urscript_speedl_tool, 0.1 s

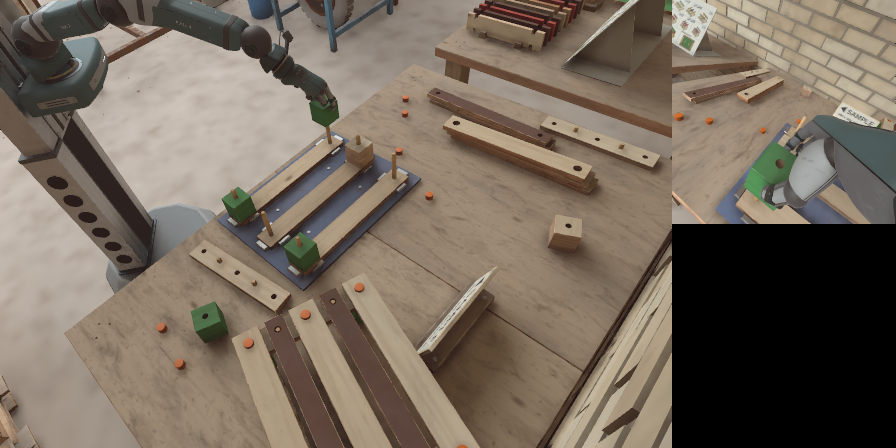R -122 720 1013, 18 95 26, 80 1 -61, 33, tips 14 14 124, 15 79 125, 6 45 63. Base. Camera 1738, -9 77 63, 99 12 0

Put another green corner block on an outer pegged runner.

speedl(in_tool([-0.009, -0.001, 0.034, 0.00, 0.00, 0.00]), a=5)
rq_move(208)
set_thumb([0.000, 0.000, 0.000])
set_index([0.000, 0.000, 0.000])
set_middle([0.000, 0.000, 0.000])
set_base([0.000, 0.000, 0.00])
